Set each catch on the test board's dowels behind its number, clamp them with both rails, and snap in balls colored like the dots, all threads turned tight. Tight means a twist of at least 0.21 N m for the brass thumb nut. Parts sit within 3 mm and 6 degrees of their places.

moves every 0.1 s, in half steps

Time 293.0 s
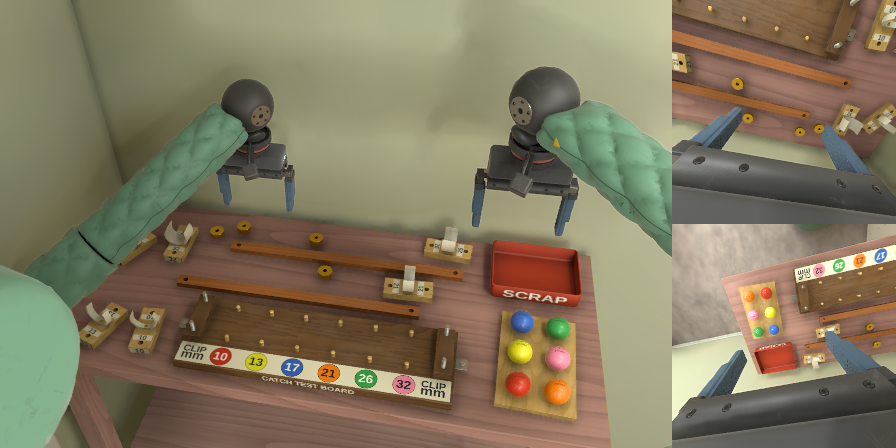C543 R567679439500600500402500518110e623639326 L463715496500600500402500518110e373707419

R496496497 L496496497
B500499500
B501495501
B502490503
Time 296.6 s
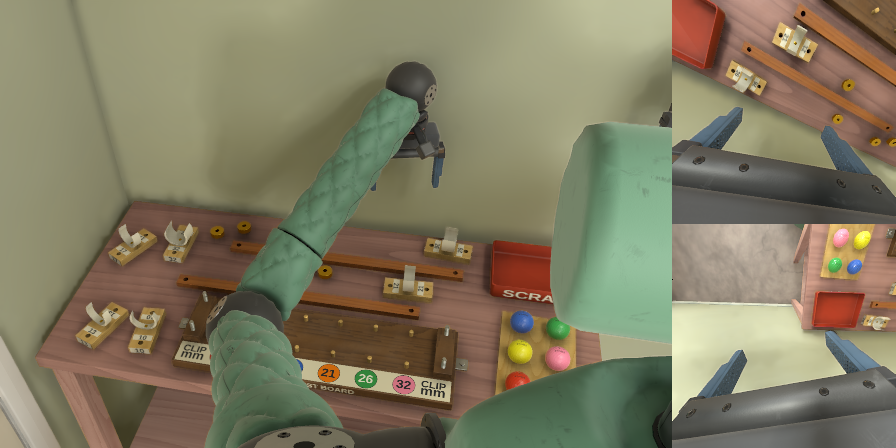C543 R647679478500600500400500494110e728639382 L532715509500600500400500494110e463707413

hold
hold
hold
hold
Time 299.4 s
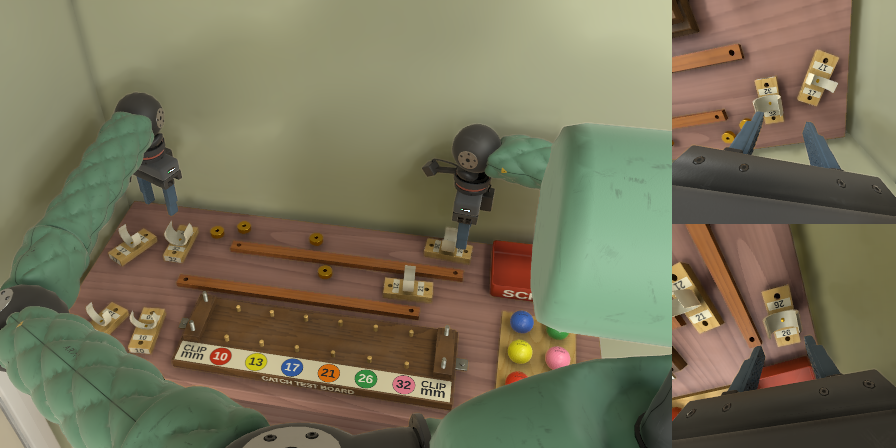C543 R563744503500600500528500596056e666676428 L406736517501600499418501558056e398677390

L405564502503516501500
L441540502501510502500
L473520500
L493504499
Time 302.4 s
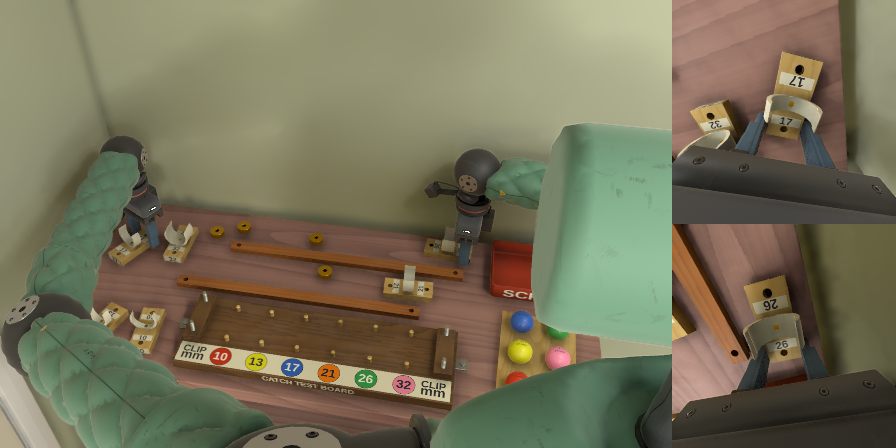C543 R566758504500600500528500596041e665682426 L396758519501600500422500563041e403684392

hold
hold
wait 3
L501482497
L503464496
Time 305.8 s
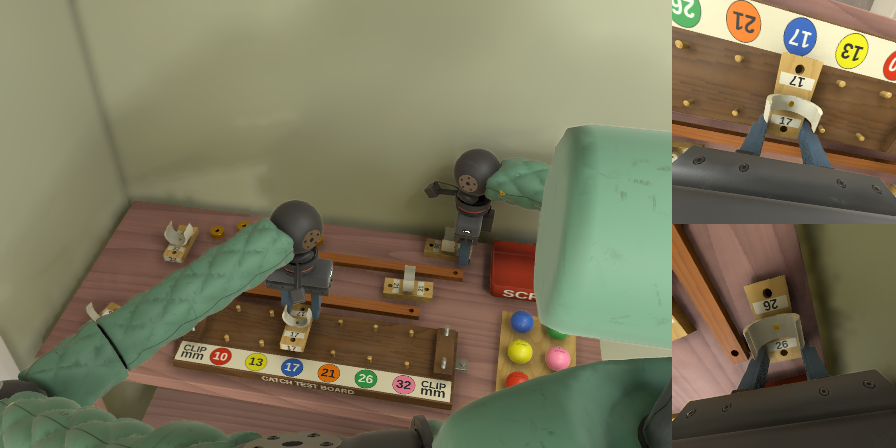C543 R566758504500600500528500596041e664682426 L483748457500600500402500520041e393699367

L500498500
hold
L501498497
hold
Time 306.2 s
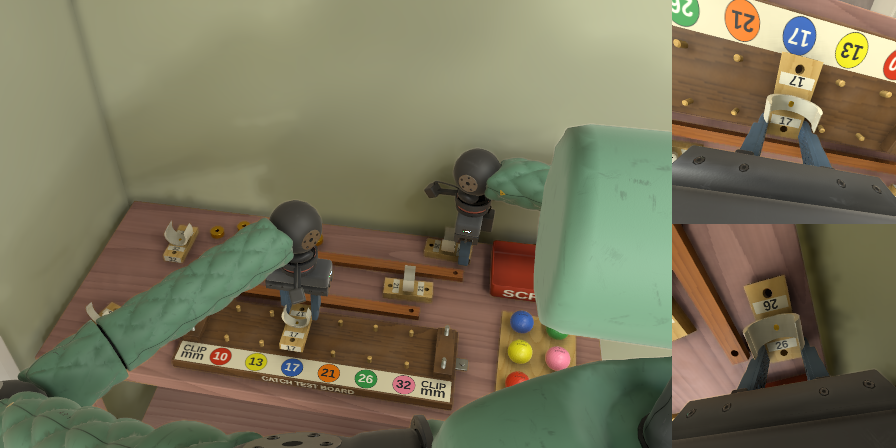C543 R566758504500600500528500596041e664682426 L483749457500600500402500520041e393699367

hold
L507502501500498500500
L513508505
L511512504
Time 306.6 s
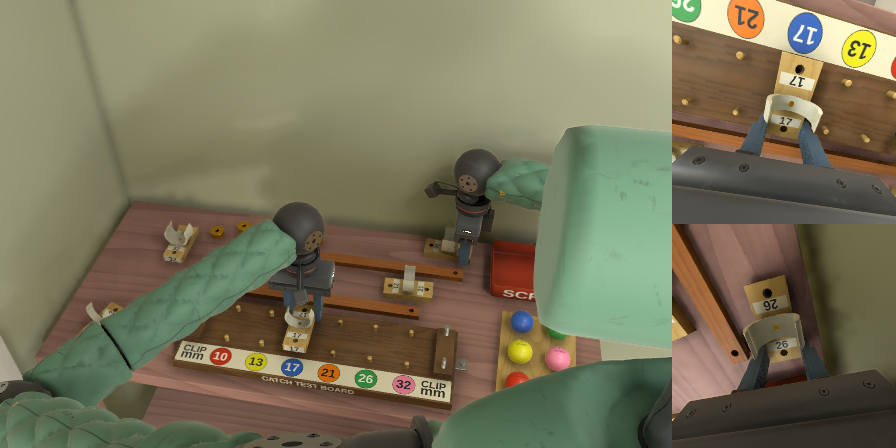C543 R566758504500600500528500596041e664682426 L484750458500600500402500519041e394700368

L504512500
L501512497
L503512496
L503506496
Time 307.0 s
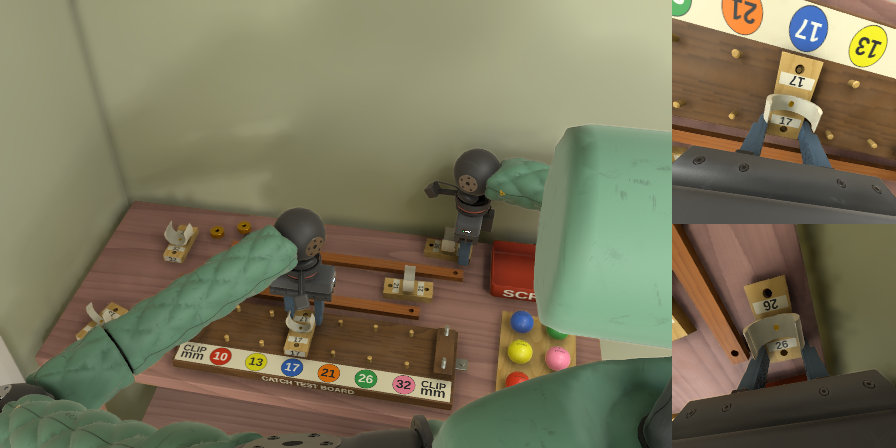C543 R566758504500600500528500596041e664682426 L484753458500600500402500519041e395701368

hold
hold
L502500499500500500512
hold
hold
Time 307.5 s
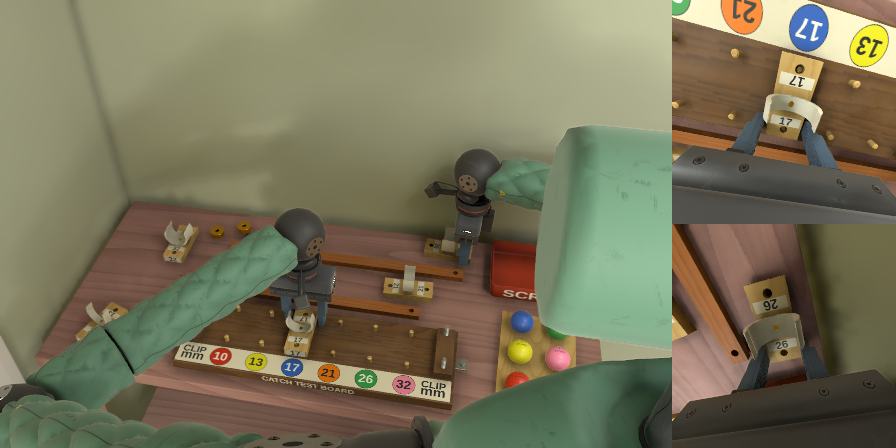C543 R566758504500600500528500596041e664682426 L484754458500600500402500519053e395701368

hold
R502490495 L503490496
R501480493500502500500 L503480496
R489458483500510500500 L499460498
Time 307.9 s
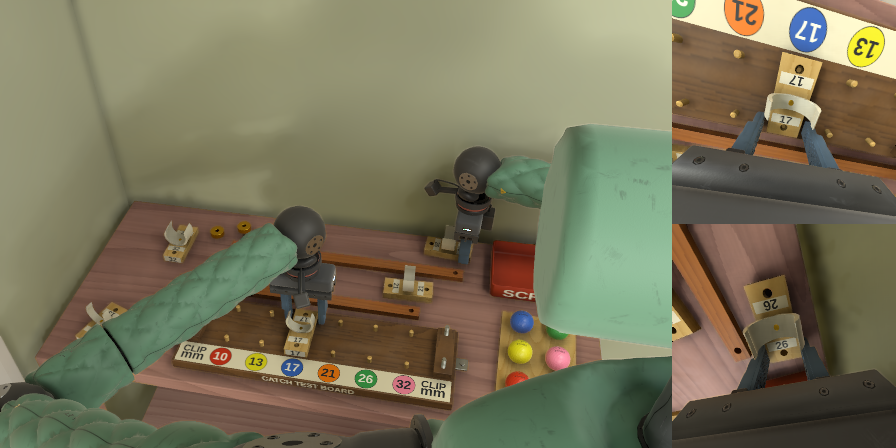C543 R565755503501600500530500596041e665682426 L484751458501600500402501519053e394701368

R474432461501522502500 L493440499
R456426439500536500500 L475440499
R440440416500550500500 L447458502498498501500
R429464401500558500500 L418480505498496501500
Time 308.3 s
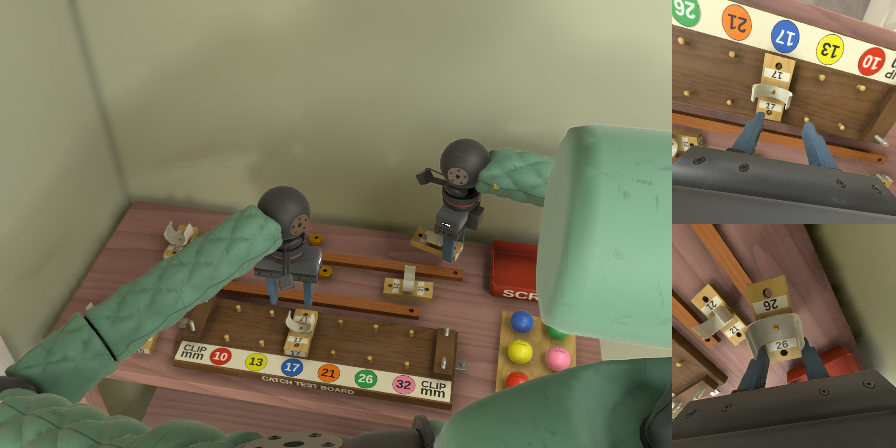C543 R555742489500600501556499583041e665680427 L476741458500600500402500518053e390696367

R424484397500562500500 L394492508500494500500
R423496395498564501500 L381498508500494500503
R424498397498564501500 L379496509500496500500
R425498394498564501500 L377496508501496502500e464462464
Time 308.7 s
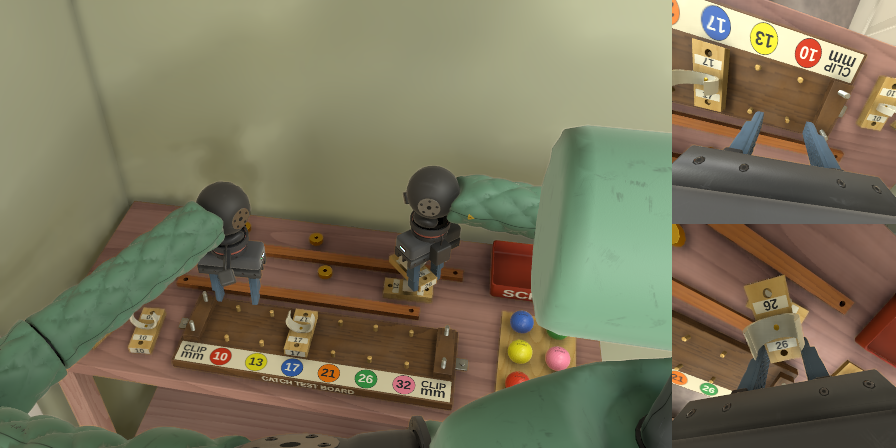C543 R540742470500600500585500553041e659688426 L453741460501600499401501515056e381689356

R426498396500562500500 L379496509501496502500
R427500398500564500500 L377496509501494502500
R428502400500562500500 L379496509500494500500
R432512404500558500500 L389500506500496500500
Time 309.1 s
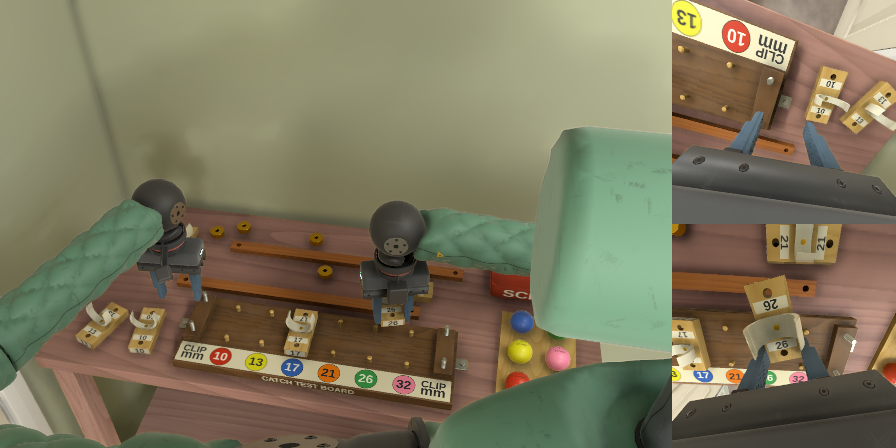C543 R521742446500600500600500504041e647699424 L424741463501600499401501511056e373680347

R441528418500550500500 L407504506501496502500
R458534438500538500500 L431506505
R478524464500522500500 L463510503
R492512484 L487508500
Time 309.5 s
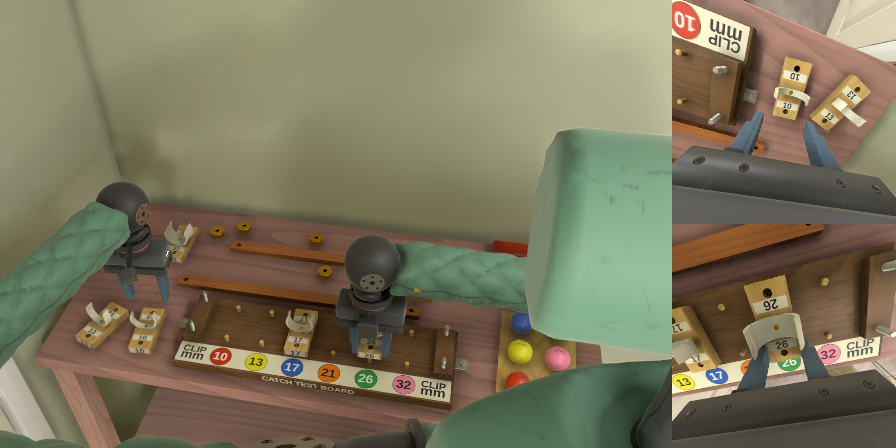C543 R513748435501600500598499481041e638709421 L411743464500600500400500509056e371678344

R501504493499502503500
L501498497
R502498499500500500500
hold
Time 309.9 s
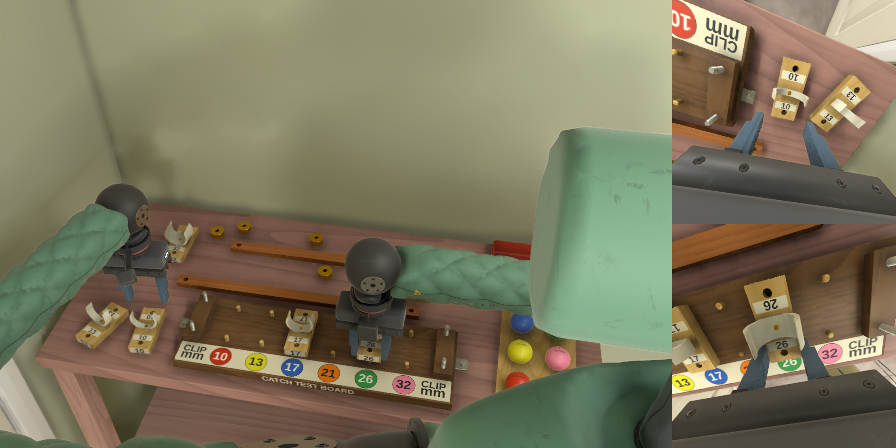C543 R513749434500600499598500480041e638710420 L410744464500600500400500509056e371678343

hold
hold
R504496498
hold
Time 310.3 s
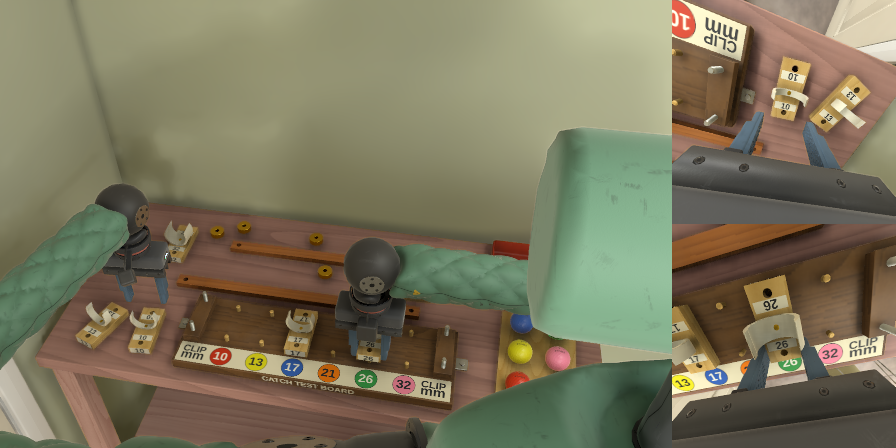C543 R513749434500600500598500480041e637710420 L410744464500600500400500509056e371678343

hold
R503500496 L502502499
R503504496503502501500 L502510499502502499500
R503508496 L502526499
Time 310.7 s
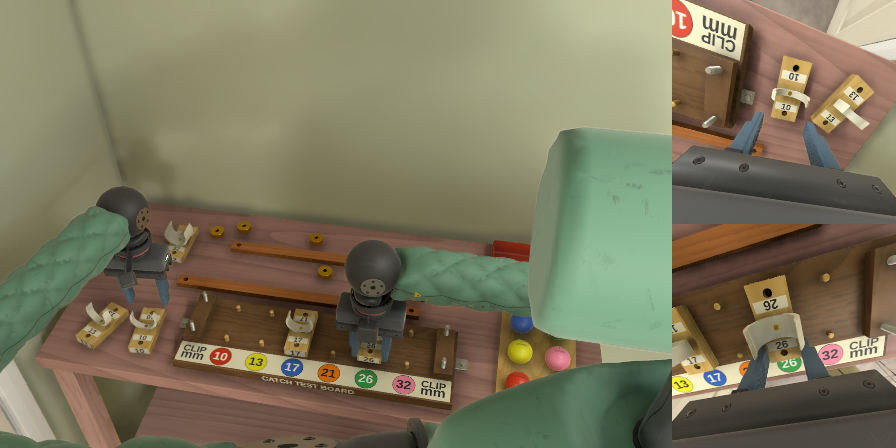C543 R513750434500600500598500479041e638710420 L410746464500600500401500510056e371679343

R504510498 L502538499500500500500
R502512499 L502544499
R504514498 L502542499e513520513
R504508498 L504530498
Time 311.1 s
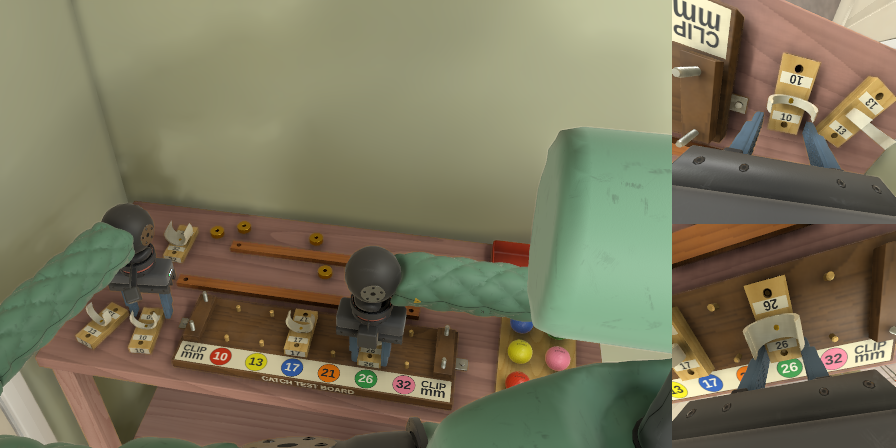C543 R513753434500600500598500479041e638711419 L410755464500600500400500510056e373682344

L501514497
L503506496
L502502499
hold
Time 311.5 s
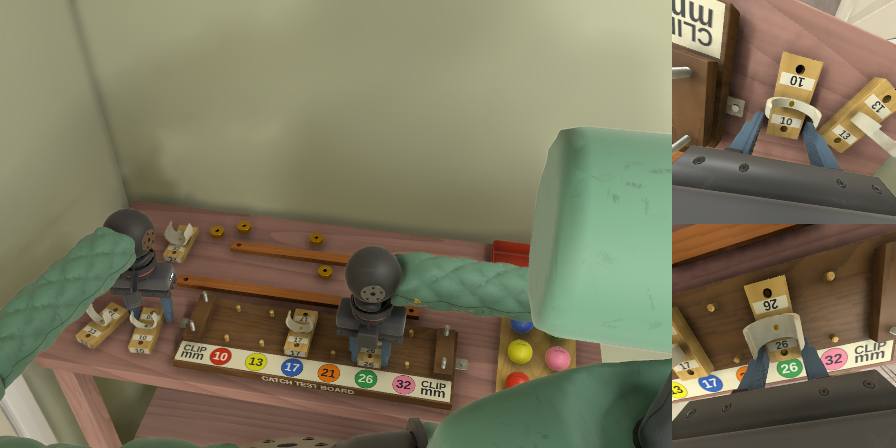C543 R513753434500600500598500480041e638711419 L410758464500600500400500510056e373683344

hold
L503494496500500500476
hold
hold
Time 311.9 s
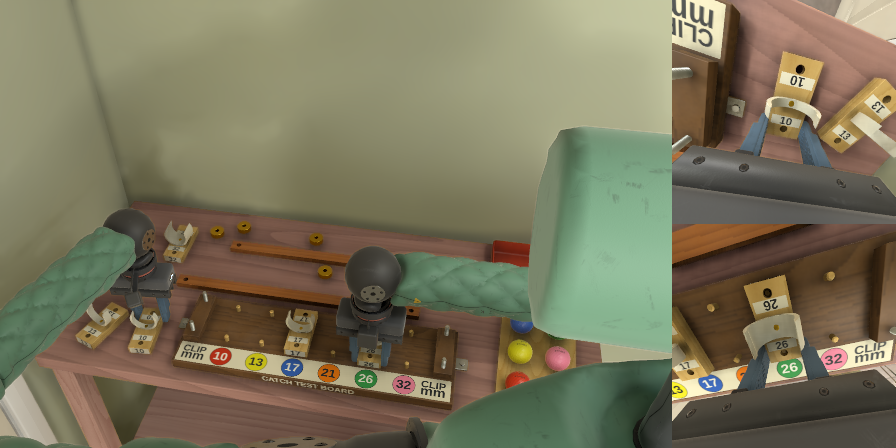C543 R513753434500600500598500480041e638711419 L410758464500600500400500510041e373683344

L502496499
hold
hold
hold
R504500498500500500512
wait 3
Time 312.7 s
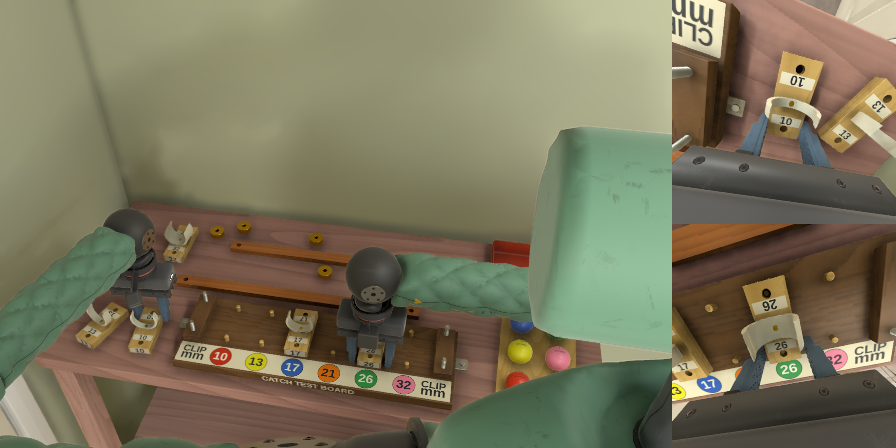C543 R513753434500600500598500480053e638711419 L410758464500600500400500510041e373683344

R502490499 L501490497
R501478497 L501480497
R501458497 L510458497
R502432499e489470523 L523430497
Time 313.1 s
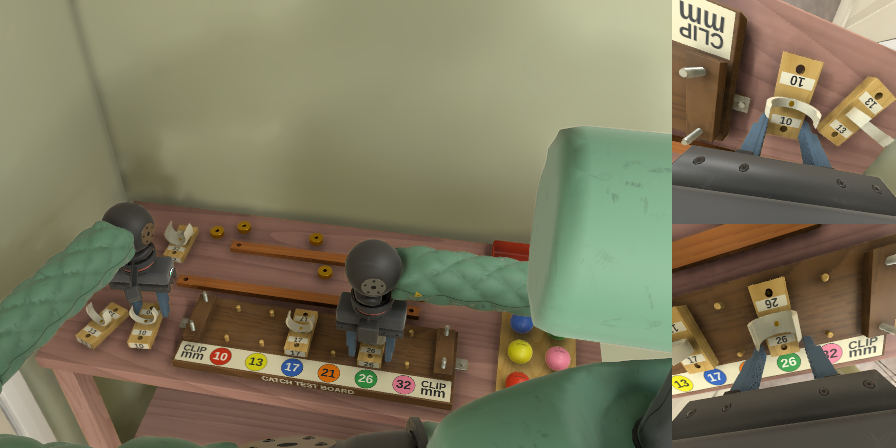C543 R513747434500600500598500480053e638710420 L411752464500600500400500510041e373681344

R503424501e493444539 L550418497500502500500
R506444504e496442538 L582428499500506500500
R514466524e504460522 L612450500500508500500
R527486549e512476510 L626476502500506500500
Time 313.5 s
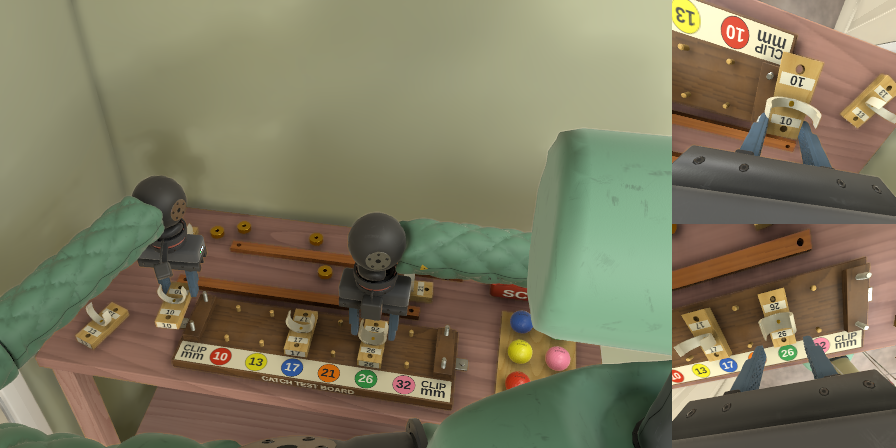C543 R515737438500600500598500480053e640700426 L430740464500600500401500514041e374681349

R538494577500498500500 L624496499500506500500
R550498600500496500500 L613506498500506500500
R555498611500496500540 L581518498500504500500
R553498612500496500540 L547532497
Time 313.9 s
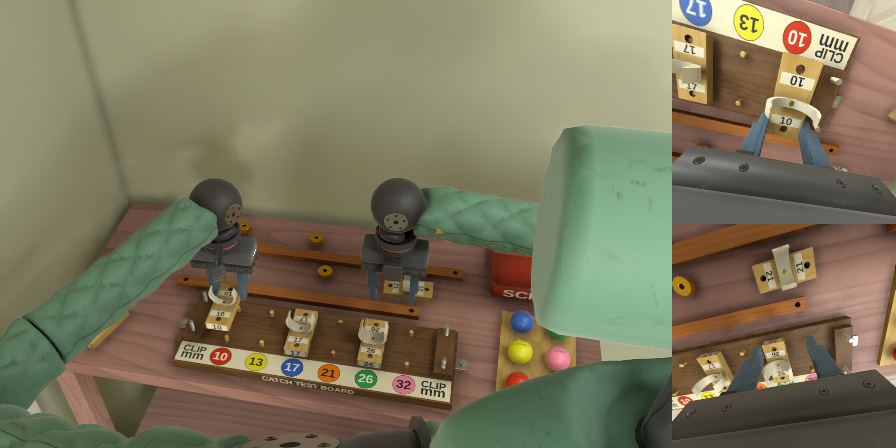C543 R525738460500600500598500482069e646694427 L450743464500600500401500517041e381688357

R549508603501498502540 L518534496500502500500
R546522593503498501530 L507526496
R535530565502498499500 L501512497
R523524538 L501504497
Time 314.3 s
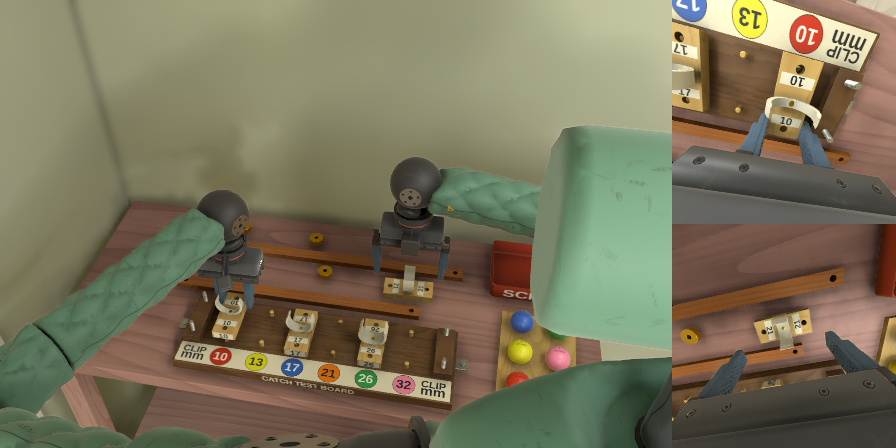C543 R533742477500600500599500484110e650691428 L452748464500600500402500518041e383691358

R510512515
hold
R501498497
hold
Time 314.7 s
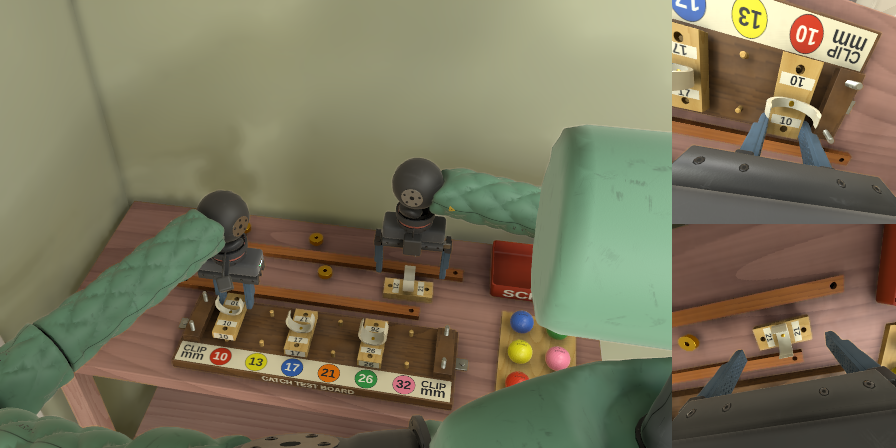C543 R534744479500600500599500484110e650691427 L452749464500600500402500518041e383691358

hold
hold
R502504499500498500500 L502500499
R500512500 L503506501
R500526500 L502512499
